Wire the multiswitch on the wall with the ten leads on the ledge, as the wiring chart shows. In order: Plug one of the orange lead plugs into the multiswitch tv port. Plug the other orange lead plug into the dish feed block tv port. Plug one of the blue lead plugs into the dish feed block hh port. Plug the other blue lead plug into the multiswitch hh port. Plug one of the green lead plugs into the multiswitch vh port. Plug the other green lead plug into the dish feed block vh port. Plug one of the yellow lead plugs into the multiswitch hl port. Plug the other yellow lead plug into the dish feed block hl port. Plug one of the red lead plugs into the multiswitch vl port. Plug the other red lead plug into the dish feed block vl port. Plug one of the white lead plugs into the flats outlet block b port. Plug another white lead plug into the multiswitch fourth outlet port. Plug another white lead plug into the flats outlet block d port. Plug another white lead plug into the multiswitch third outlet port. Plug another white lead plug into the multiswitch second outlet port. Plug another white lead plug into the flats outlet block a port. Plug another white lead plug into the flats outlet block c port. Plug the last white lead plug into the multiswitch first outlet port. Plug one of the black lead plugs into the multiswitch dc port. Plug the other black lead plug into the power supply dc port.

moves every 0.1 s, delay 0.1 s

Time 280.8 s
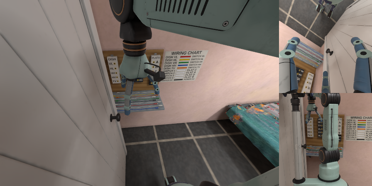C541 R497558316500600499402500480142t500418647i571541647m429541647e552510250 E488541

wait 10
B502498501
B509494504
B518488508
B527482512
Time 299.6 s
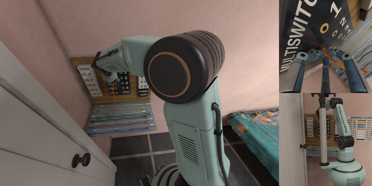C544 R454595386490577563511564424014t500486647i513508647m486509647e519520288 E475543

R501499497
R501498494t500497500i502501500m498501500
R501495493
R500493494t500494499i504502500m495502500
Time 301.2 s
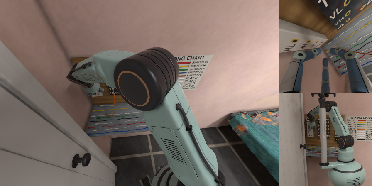C544 R425613370483585551540553425026t500479647i518511647m481511647e503529291 E475543

R490552496496490497500
R495552497496490497500
R500552498495490498500
R506551498495490499500
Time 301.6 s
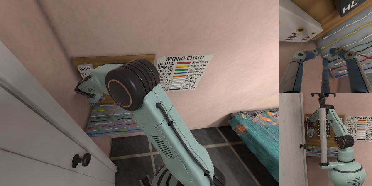C544 R422636368480588542554546429026t500479647i518511647m481510647e496537297 E475543

R511552499496491499500
R514549499497492500500
R515544499497492500500
R514537499498494500500
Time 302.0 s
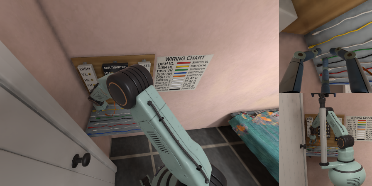C544 R427657367476591535563542434026t500479647i518511647m481510647e494544304 E475543

R510525499499497500500
R505512499499499500500
R502505499
hold
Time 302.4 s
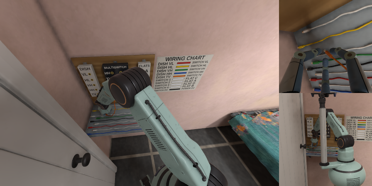C544 R430665367475591533565541436026t500479647i518511647m481510647e494546306 E475543

R500500500
hold
R499501499m501500500
R498503498500498500500
R497506496499498500500
R498508496499498499500t500501500
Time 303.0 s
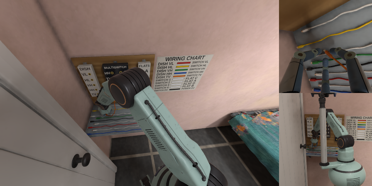C544 R430666366475591532566541437026t500479647i518511647m482511647e493547307 E475543

R499509496
R500508497499499500500
R501506498
R501503500
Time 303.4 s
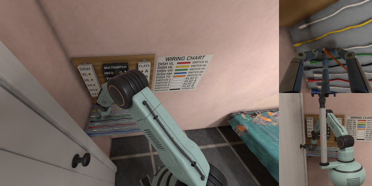C544 R429669365475592530567539437025t500480647i518511647m482510647e492549307 E475543

hold
R500500500
hold
Rt500506500i496497500m504497500
hold
R501500500t500506500i495497500m504497500
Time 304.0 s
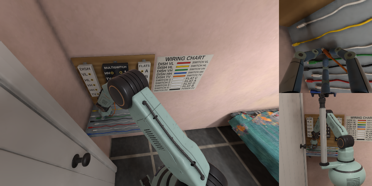C544 R430670365475592530567539437021t500482647i517510647m484509647e492549307 E475543

Rt500506500i495497500m505497500
Rt500506500i495498500m505498500
Rt500506500i495497500m505498500
Rt500506500i499500500m501500500
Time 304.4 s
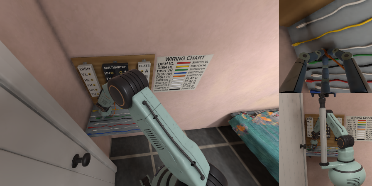C544 R430670365475592530567539437009t500490647i512507647m488507647e492549307 E475543

Rt500502500i497499499m503499499
Rt500508495i487493492m513493492
Rt500517488i474486481m526486481
R500501500t500525480i465481468m535481468
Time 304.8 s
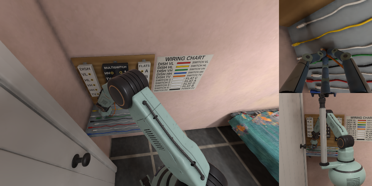C544 R430670365475592530567539437001t500495645i510504646m491504646e492549307 E475543

Rt500524481i466482468m534481468
hold
hold
hold
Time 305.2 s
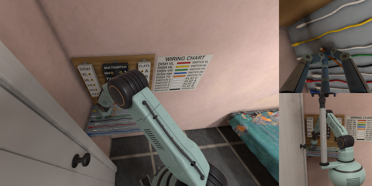C544 R430670365475592530567539437000t500498643i509503645m491503645e492549307 E475543

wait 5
R500497500
R499492501
R497485502501502500500
R495480503501504500500
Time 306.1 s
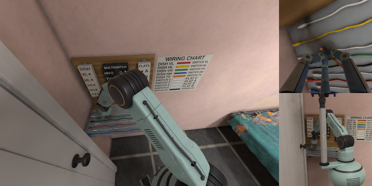C544 R429668365475592531567539437000t500498643i509503645m491504645e493547306 E475543

R491475504501508501500
R489472506502512502500
R487471508504515502500
R487472507504517503500
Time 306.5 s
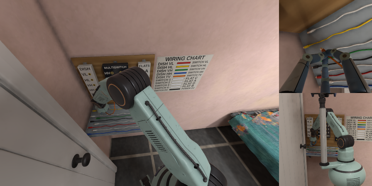C544 R426656367478590536557542429000t500498643i509503645m491504645e493544303 E475543

R488473507505517503500
R488472507506516503500
R490473506506516504500
R492475505506516504500
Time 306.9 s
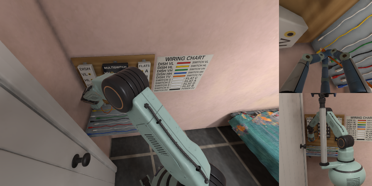C544 R420644371484586548536550421000t500498643i509503645m491504645e491542299 E475543

R493475506506516504500
R495477505506515504500
R497480507505513503500
R498485508504509502500
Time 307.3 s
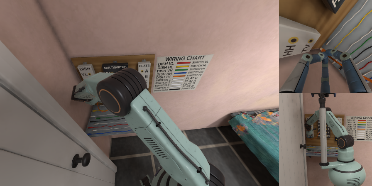C544 R418633373491581558514559420000t500498643i509503645m491504645e489542296 E475543

R499492508502505501500
R499498506501502500500
R499500504
hold
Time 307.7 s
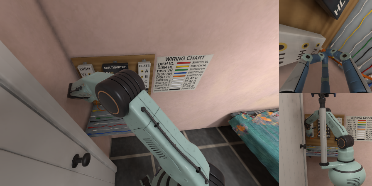C544 R418630376494579561508561421000t500498643i509503645m491504645e488544297 E475543

hold
hold
R500500502500501500500
R500500505
R500500507500501500500
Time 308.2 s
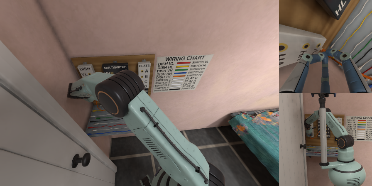C544 R418630377495579561507561421000t500498643i509503645m491504645e488544297 E475543

R500501507500501500500
R500501506500501500500
R500500505
R500500504
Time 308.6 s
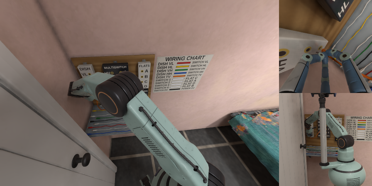C544 R418630380496579561506561421000t500498643i509503645m491504645e488546299 E475543

R499500504
R499500504
hold
hold
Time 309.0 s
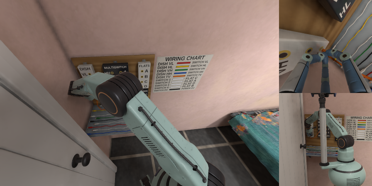C544 R417630381496579561506561421000t500499643i509503645m491504646e487546299 E475543

R500500506501500500500
R499500509503500501500
R499501511504500501500t500521484
R499501512504500500500
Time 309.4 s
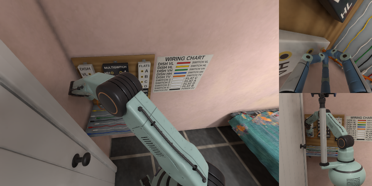C544 R417630383495578563506563422000t500500642i509505646m491505646e487547300 E475543

R499501511
hold
Rt500519485
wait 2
R500500502
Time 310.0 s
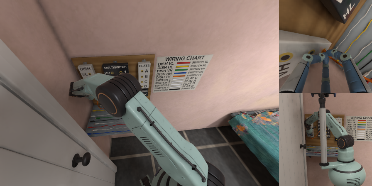C544 R417630384496577564506564423000t500500642i509505646m491505646e487548300 E475543

R501500497
R501500497
Rt500520484
R501500498
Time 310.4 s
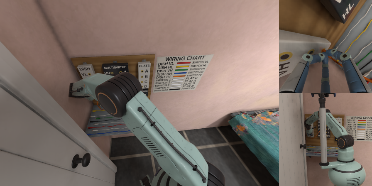C544 R417631382496576564506565424000t500499642i509503646m491504646e487547299 E475543

hold
R500500500
hold
hold
hold
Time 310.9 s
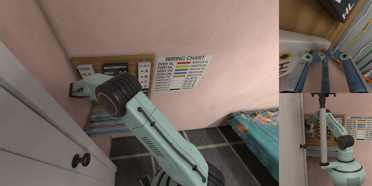C544 R417631382496576565506565424000t500499642i509503645m491504645e487547299 E475543

hold
Rt500516488i471485475m529484475
Rt500502498i485493491m515493491
Rt500489503i500502500m499502500
Rt500487503i503505501m496504501
hold
R500500500
Rt500499501
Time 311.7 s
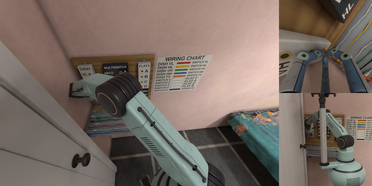C544 R417631382496576564506565424011t500486646i512506646m488507646e487547299 E475543

hold
Rt500501501m501499500
hold
Rt500499500i501501500m499500500
R501500498i501500500
R501499495t500496500i503501500m497502500
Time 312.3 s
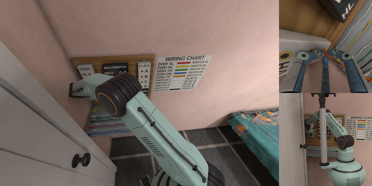C544 R417631382496576564506565424014t500485647i513508646m487507646e487546299 E475543

R501496494t500497500i502501500
R501493494t500496500i503502500m497502500
R500493494t500496500i503502500m496502500
R499492494500499500500t500497500
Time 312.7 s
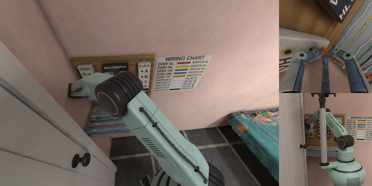C544 R418628379496576565506565424021t500481647i516509646m484509646e488544297 E475543

R495486491500495501500m498501500
R491479486500491501500
R489478482501488501500
R487479480501484502500
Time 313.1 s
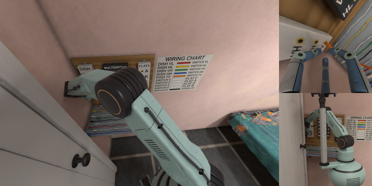C544 R414620374487576564514565426025t500479647i517510646m482510646e492538293 E475543

R488485480501482502500
R491492481501481501500
R494499482501481501500
R496503481501482501500
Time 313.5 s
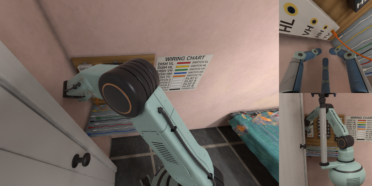C544 R409616365468574559533567434025t500479647i517510646m482510646e498531289 E475543

R497507479501482501500
R497510477501481500500
R497513474501481500500
R497514473501481500500
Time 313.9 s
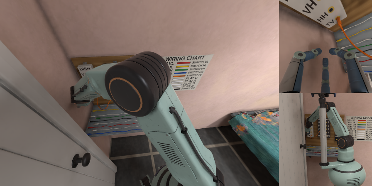C544 R407620355452572550549569447025t500479647i517510646m482510646e502528288 E475543

R498517471501481499500
R498519471501481498500
R499521471501481498500
R501524472500481498500
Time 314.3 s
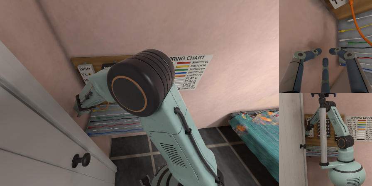C544 R406628342442573536564568465025t500479647i517510646m482510646e502527287 E475543

R502526476500482499500
R503529477500481499500
R504532480501481499500
R504533483500481500500
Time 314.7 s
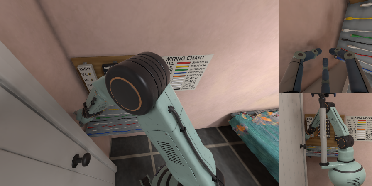C544 R406640332435574519572567485025t500479647i518510646m482510646e500530290 E475543

R502537486499481500500
R501541489499482500500
R500542493498484501500
R500540496498486502500
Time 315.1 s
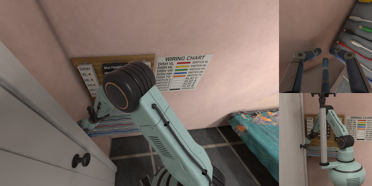C544 R407657326432574500573568503025t500479647i518510646m482510646e493540298 E475543

R500529498498491502500
R501517499499495501500
R501508500
hold
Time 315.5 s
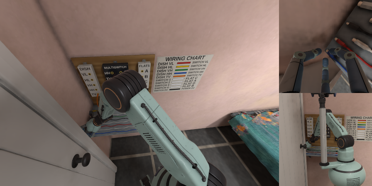C544 R407666325431572493572569509025t500479647i517510646m482510646e490547303 E475543

hold
R500496500t500497500i503502500m497502500
R500493500t500488500i511506500m489506500
R500495500t500488500i511506500
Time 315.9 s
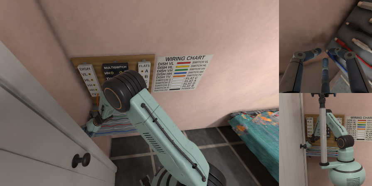C544 R407665325431572493572569509032t500476647i520512646m479512646e490546303 E475543

R500498500m492505500
hold
hold
R498505498500499501500t500506500i495497500m505497500
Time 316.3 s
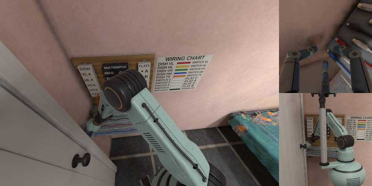C544 R407664325431572493572569509050t500467647i529516647m472516646e491546303 E475543

R497510497500499502500t500504499i496498499m503498499
R498513497499499502500t500513496i484491494m516491494
R499512497t500505500i496498500m504498500
R501510499t500502501
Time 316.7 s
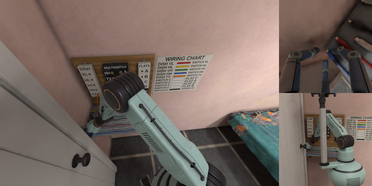C544 R406669324430571491570571510027t500477644i518510644m482511644e488550304 E475543

R503507500t500500502i501501503m499501503
R505504500t500503501i498499501m502499501
R506501500t500510496i487493494m513493494
Rt500522489i474485484m526485484
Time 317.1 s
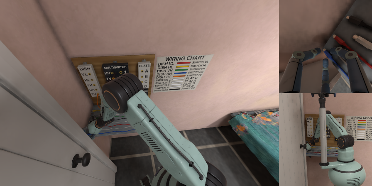C544 R408671324430571491570571510024t500479646i517510645m483510646e488551305 E475543

Rt500524487i472484480m528483480
R500500500t500513494i485491491m515491491
Rt500488507i512509508m488508508
Rt500492506i508506508m492505508
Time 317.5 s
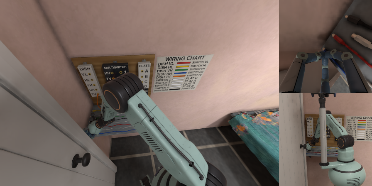C544 R408671324430571491570571510000t500490642i506502640m494503640e489551305 E475543

R500500501t500495505i506504507m494504507
R500501501t500503502i501501503
Rt500506501i496498501m504498501
R500501500t500507500i495498500m505498500
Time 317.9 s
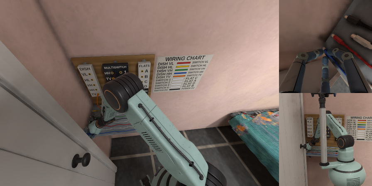C544 R408671324430571491570571510011t500487647i512507647m488507647e489551305 E475543

R500501500t500506500i495497500m506497500
Rt500506499i497498499m506497499
Rt500503498i495498497m505497497
Rt500511493i483491489m517491489
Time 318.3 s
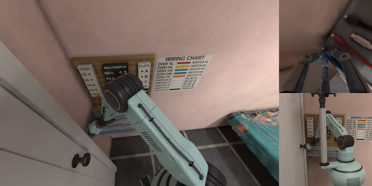C544 R408671324430571491570571510002t500493647i510504647m491504648e488551305 E475543

Rt500520486i471485477m528485476
Rt500515490i476488483m523488483
Rt500508495i484494490m515493490
Rt500516490i474488480m526487480
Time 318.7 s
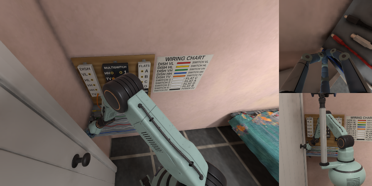C544 R408671324430571491570571510000t500496644i509503646m491503646e488551305 E475543

Rt500525481i464482466m535482466
hold
hold
Rt500523482
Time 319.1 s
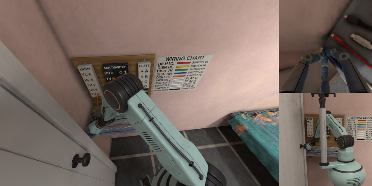C544 R408671324430571491570571510000t500498643i509502646m491503646e488551305 E475543

R500498500
R500495500
R500488500500501500500
R499478501501503500500
R499468502501506499500
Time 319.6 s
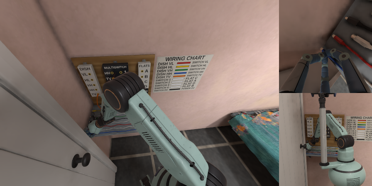C544 R408667324430571492570571509000t500498643i509502646m491503646e491547303 E475543

R499460504502511498500
R498457507502514497500
R498456510501517498500
R498459513501518499500
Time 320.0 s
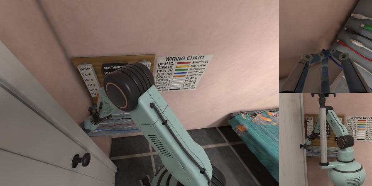C544 R408650327431573506573569498000t500498643i509502646m491503646e497534294 E475543

R498464514500518499500
R498468516499518500500t500522483
R497469519499519501500
R498471521499518501500
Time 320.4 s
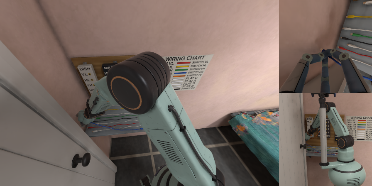C544 R407634335436573524569569478000t500498643i509502646m492503646e503527288 E475543

R499472523499518501500
R500473524498518501500
R501475526498518501500
R503477527498518500500
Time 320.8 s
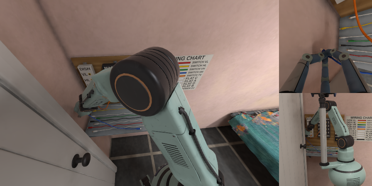C544 R407623345443573539559569458000t500498643i509502646m492503646e505525286 E475543

R504478527498518500500
R504479526498519500500
R504483525498518500500
R504486524498518499500
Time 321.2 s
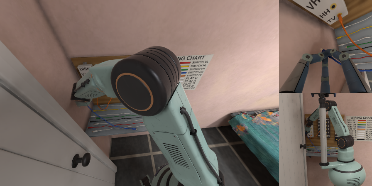C544 R409614356455574550545567441000t500498643i509502646m492503646e504526287 E475543

R504489522498518498500
R504492520498518498500
R505497518499518498500
R508505517499518498500
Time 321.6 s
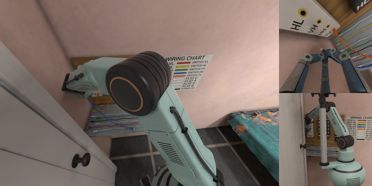C544 R412610366472577557529564428000t500498643i509502646m492503646e499530289 E475543

R510513518498518497500
R510518518498516497500
R508520518498513498500
R506515515499509499500
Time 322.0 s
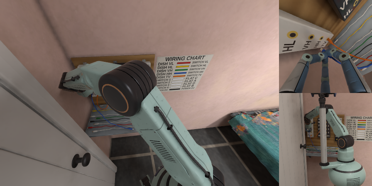C544 R417616374490580559512560421000t500498643i509502646m492503646e493538294 E475543

R503507510500504499500
R501502506
hold
hold
